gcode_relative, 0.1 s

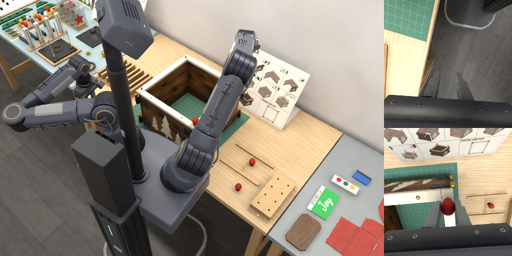R 553 -111 269, 0 0 -100, -12 -99 0, 27. L 152 426 163, 0 0 -100, -100 -8 0, 30. Base. Camera -523 -569 1313, 54 35 -77, 56 -83 1

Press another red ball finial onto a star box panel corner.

T1 G91 G1 X0.1 Y0.2 Z-3.4 A0.0 B0.0 C0.0 S0.0
